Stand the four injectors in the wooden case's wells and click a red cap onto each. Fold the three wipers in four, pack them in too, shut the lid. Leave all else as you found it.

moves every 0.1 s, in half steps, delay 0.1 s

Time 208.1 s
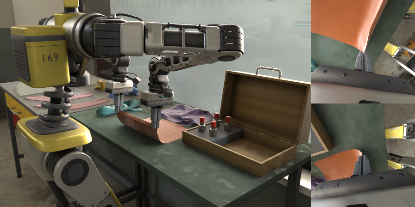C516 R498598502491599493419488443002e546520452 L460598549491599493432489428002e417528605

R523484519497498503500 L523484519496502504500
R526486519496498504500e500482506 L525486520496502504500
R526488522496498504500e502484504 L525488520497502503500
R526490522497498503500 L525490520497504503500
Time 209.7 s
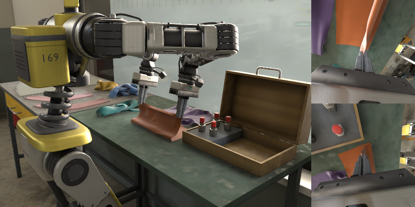C516 R521596520479596483423473441002e544521462 L483596567480596483429473435002e428527602

R520518516497498503500 L522518518497502503500
R519520515497500503500 L519520515497502503500
R519522515499500504500 L517522513496502504500
R516524515499498504500 L516526512496502504500
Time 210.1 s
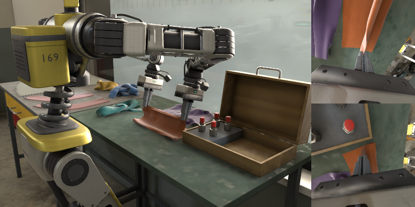C516 R526601523477595481425470441002e543524466 L487601570477595481429470437002e433530600

R513526512496498504500 L516526512496502502500
R513528509496498504500 L512528511496502502500
R512528508 L510528510497502503500
R510530507497500503500 L507528507497502503500
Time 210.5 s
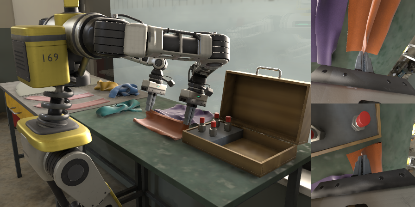C516 R529607526474594479427466441002e541528470 L490607572474594478429466439002e436534597

R507530504497500503500 L506528505497502503500
R503526503497498503500 L504526504497502503500
R503520503497498503500 L501522501497502503500
R501516501 L501516501
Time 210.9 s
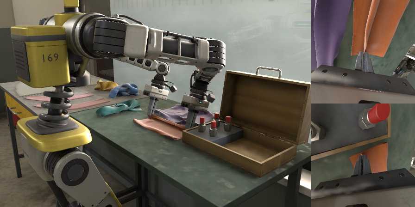C516 R530613526471593476428463441002e539532474 L491613573472593476429463440002e439537594

R500512500 L501512501499502501500
R500508500
L499502499500500500500
hold
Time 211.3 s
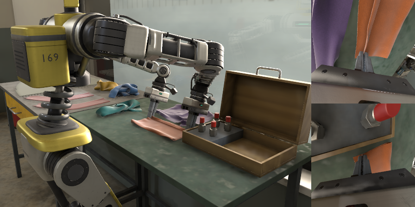C516 R530614526472593476428463441002e538533474 L491614573471593476428463441002e440538594

hold
R500500500500500503514 L500502500500500500514
R500500500500500503512 L500502500500500500512
R500504500500500500500
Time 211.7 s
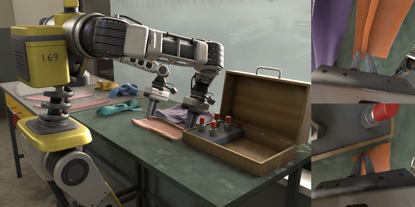C516 R530613526471593476428462441014e538533474 L491613573472593476428463441014e439538594

R500504500
R500504500500500500514 L499506501499500501514
hold
hold
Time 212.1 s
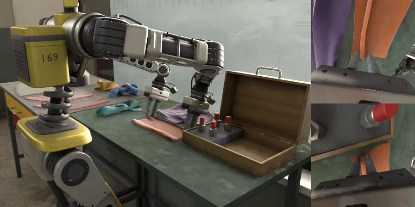C516 R530613527471593477428463441027e538533474 L491613573472593476428463441027e440538594

hold
L497510500
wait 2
R506506503 L503506506
R512502508 L510502510e514496494
R516498512 L518496516e518490492
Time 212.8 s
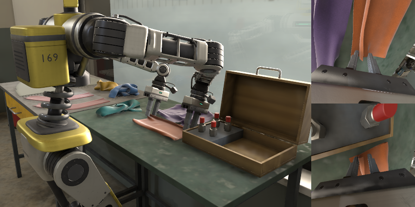C516 R531613527471593476428463441028e538533475 L492613574471593476428462441027e441537593

R519492515 L521490519501500499500
R518488516503500497500 L520488516505500494500
R516488515507500493500 L516488512508500491500
R512490511507500490500 L512490511511500488500
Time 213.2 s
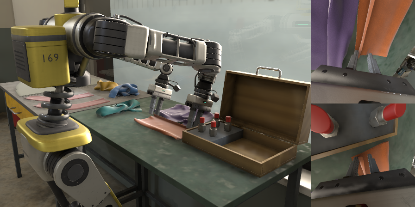C516 R534611530472593478428464441028e537532477 L496611577474594478428466440028e442535593

R510492507508500488500 L510492510512500487500
R509494505511500488500 L509494508512500487500
R509494505511500488500 L507492507512500487500
R507492507508500488500 L507492507511500488500
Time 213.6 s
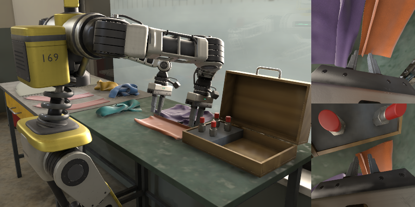C516 R536609532480597484425475439028e539529474 L498609579483598486425478438028e439533596

R507492507508500488500 L509492508509500487500
R506494505510500490500 L510492507511500485500
R507494507511500488500 L507492507512500487500
R509492505511500488500e507482493 L507490507511500488500
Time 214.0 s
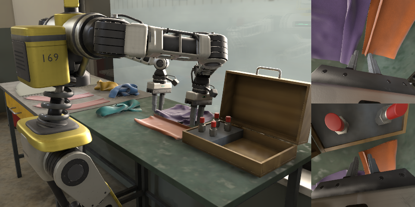C516 R538608533489599491423486437028e541527471 L500607581493600495423491437028e436531598

R507492507510500490500 L506488505510502490504
R506492505508500488500 L503482503505508494500
R503488503508498488504 L499480499501514499503
R496480502507494493500 L497476497500518500500
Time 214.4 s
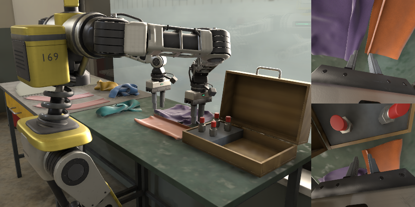C516 R540605535499600499423498436032e542523469 L501603581499600500419500441035e434528599

R490472499503488497505 L497476497500518500503
R486464498500486500500 L499474499500518500500
R483464495499486501503 L497476497500516500500
R484468496500488500500 L497480497500514500500
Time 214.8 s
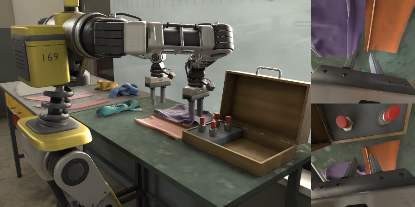C516 R537599534500600500428500430040e543519467 L500598581499600501413500451038e433525600

R487474496500490500500 L499484499499512501503
R491478497500492500500 L499486499499510501500
R493486496499494501500 L499490499500506500500
R496494499
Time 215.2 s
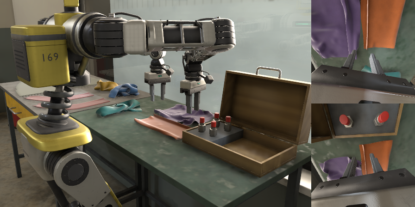C516 R535594533500600500434500425040e543516466 L500595581499600500409499458041e433524600

R499498501500498500505 L500500500
hold
R500500500500500500497
hold
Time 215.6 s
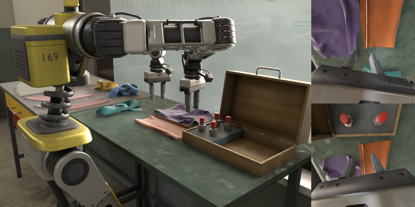C516 R534593534500600500435500424043e543516466 L500595581499600500409499459041e433524600

hold
R493500502499496499500 L500500500499506499500
R483500503498490496500 L499502499497510500500
R472500507500482494500 L499502499497514500500e503496500
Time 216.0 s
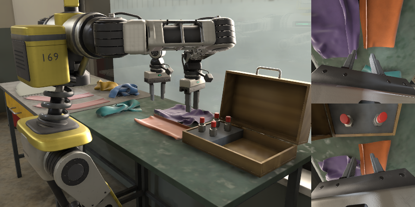C516 R533593534501600499436500423042e543516467 L500595581500600500408499461041e433524601

R465500508498478493500 L500502497497518500500
R459500509497474492500 L500502497497522500500
R455498510495472490504 L498504496497524500500
R452498510497472489500 L498504496497524500500
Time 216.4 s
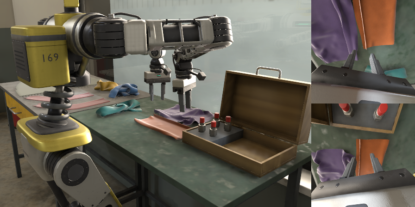C516 R525593536507600498451502413042e541515472 L500595580499600498403498475041e433524601

R452500510497472489497 L498504496496524502500
R454500512495472490500 L497504497496526502500
R452498513495472490500 L497504497497526500504
R452498513497472489500 L497504497497524500500
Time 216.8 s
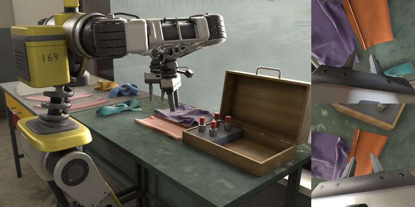C516 R515593538516599497471502404043e537513481 L499596579497600495400497494044e433525600

R452500510497470489500 L498504496494524500497
R454500512495470490500 L498504496494524500500
R457500514495472490504e472490539 L497502497497524500500
R462502517500472489500e472490536 L497502497497524500500
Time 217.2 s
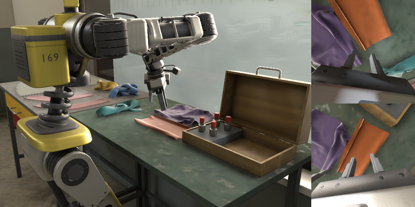C516 R504593541525597499495500400047e531512490 L499597578496600493401497515042e433526600

R467506521502472489497 L498502496497526500500e504498498
R471508522505472488500 L498504496496526502500
R474508522505472488500 L499504499496524502500
R473508524505472488500 L497504497497524500504
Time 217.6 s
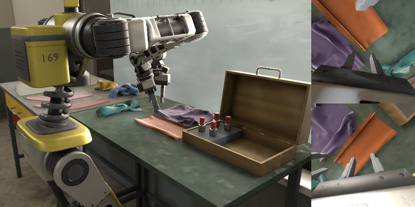C516 R497594546533594508517502402044e526511497 L498598578493599491406497534042e434526600

R474506525505472488500 L497504497497524500500
R474508525505472488500 L497504497496524502500
R474508525505472488500 L497504497494524500500
R473508524505472488500 L497504497496524499500
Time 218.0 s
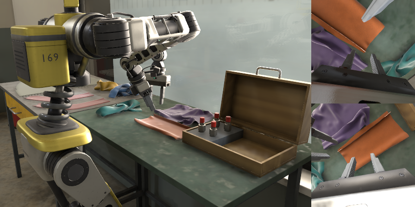C516 R492596551538591518535504407044e520512502 L498598577491599489413498549046e434527599

R473506524505472486500 L497502497497524500500
R471506525505472486500e477514519 L498502496497526500500e511496497
R473508524505472488500e486530512 L497504497496526502503
R473510524505472488500e489534509 L497508497496524502500e506498497
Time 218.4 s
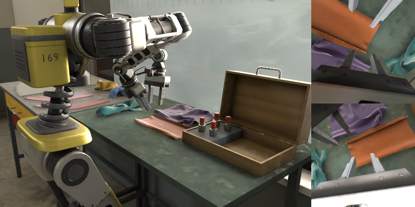C516 R486597556542586530555502416044e515515506 L497599576489599489424499565046e435526599

R474514525505474488500e488536508 L497516494497520500500e503510497
R482526522504484493500e490546505 L494526495499512499500e503516497
R491536519503492497500e492554500 L494534495500504500503
R498536514e493542499 L494532495500500500495
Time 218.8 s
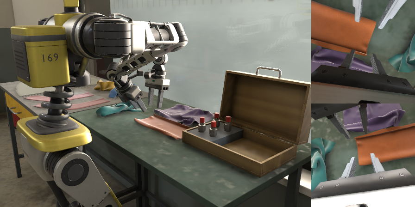C516 R481602562542582539567500426044e513525507 L496604575488599488432500574049e436529598

R499528510500500500500 L494526495
R500516506 L497514497500500500500
L500504500
hold
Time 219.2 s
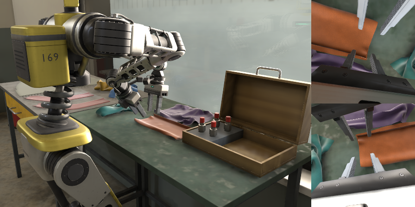C516 R481607563542582539568500426044e511528507 L495608575487598488432500574044e436531598

hold
R500510500e499514499 L499510499
R500520500e500526494 L497520497
R500526500e497532494 L496526496
